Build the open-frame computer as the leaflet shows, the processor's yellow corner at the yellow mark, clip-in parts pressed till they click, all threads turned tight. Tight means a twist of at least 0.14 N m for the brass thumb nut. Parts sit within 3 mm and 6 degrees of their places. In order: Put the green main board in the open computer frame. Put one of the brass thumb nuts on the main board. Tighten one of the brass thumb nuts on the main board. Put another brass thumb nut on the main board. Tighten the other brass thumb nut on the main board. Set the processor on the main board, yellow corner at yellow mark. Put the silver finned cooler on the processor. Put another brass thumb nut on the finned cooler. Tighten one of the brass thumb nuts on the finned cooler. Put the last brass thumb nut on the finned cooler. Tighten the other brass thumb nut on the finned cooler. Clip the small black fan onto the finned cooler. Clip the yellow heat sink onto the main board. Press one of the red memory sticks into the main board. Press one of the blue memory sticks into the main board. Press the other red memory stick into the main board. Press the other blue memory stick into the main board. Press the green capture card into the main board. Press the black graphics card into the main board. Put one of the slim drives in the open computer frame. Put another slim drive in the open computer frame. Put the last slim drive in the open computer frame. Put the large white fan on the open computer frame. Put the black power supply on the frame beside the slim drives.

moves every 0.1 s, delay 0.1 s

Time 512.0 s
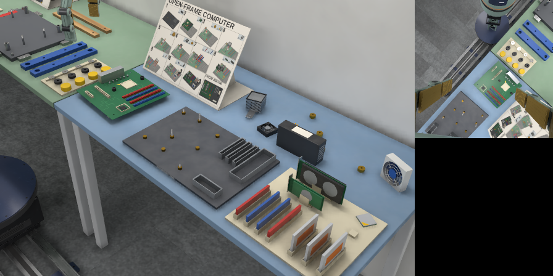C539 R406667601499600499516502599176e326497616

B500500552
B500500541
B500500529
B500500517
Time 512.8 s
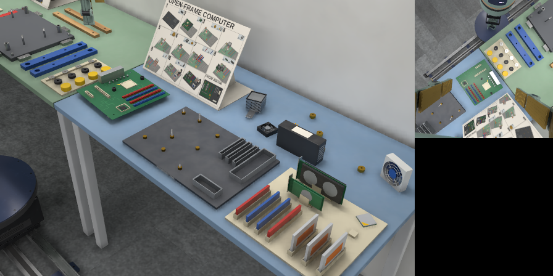C539 R409667626500600500501500600176e327497630

hold
hold
R500499500
Re496503500
Re493506501
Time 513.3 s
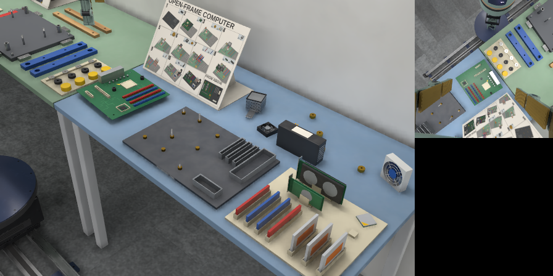C539 R409666626500600500501500600176e327497629

Re491509501
Re490510501
Re489511501
Re488513501
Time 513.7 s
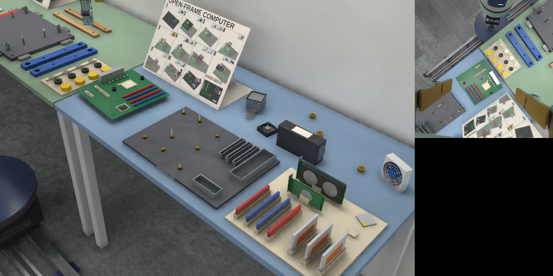C539 R409667626500600500501500600176e324500630

Re488515501
R500500500e487516501
Re487516501
Re488517501
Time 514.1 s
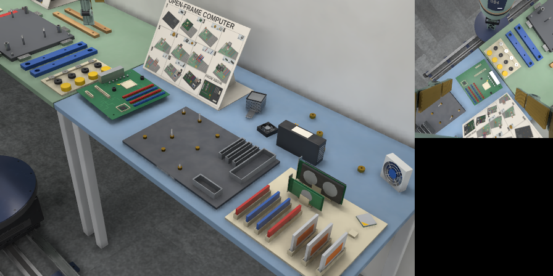C539 R409666626500600500501500600176e318506630

Re489517501
Re489517501
Re489517501
Re490518501
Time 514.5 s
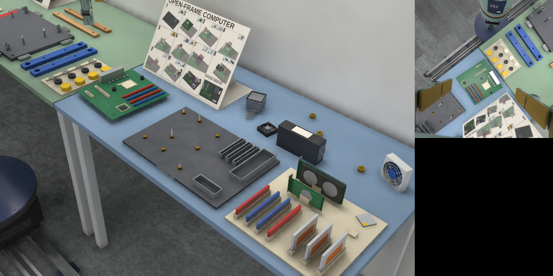C539 R409666626500600500501500600176e313512630

Re491518501
R500501500e492516501
Re494513500
Re496510500
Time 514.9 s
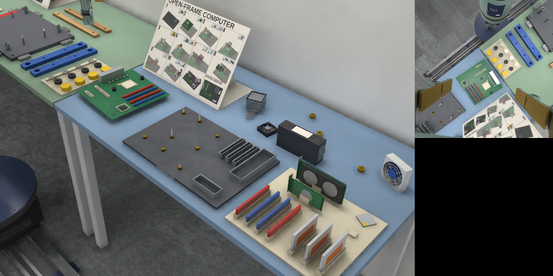C539 R409666626500600500501500600176e308519630

hold
R500501500e499505500
hold
hold
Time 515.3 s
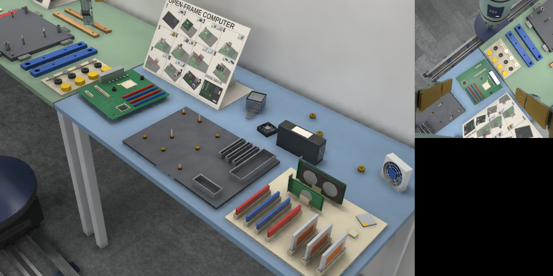C539 R409667626500600500501500600176e307522630

hold
hold
R500506502500498500460
R498513504500494500460
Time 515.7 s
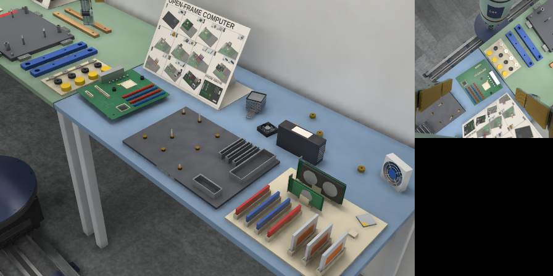C539 R409667626500600500501500600176e307523630

R497526509500489500460
R495536512500484500460
R494546515500479500460
R493551517500476499460
